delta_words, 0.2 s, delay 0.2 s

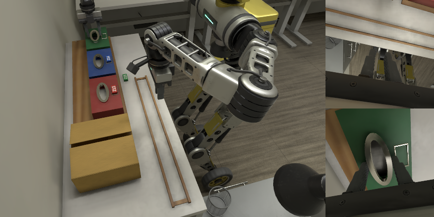R -351 610 1080, 1 100 -1, 96 -1 28, 47. L -10 529 556, 0 100 0, -27 0 96, 19. Base. Camera 711, 0 74 68, 100 0 0

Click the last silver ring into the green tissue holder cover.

R down 24 tipaway 0 close 10 B500500500
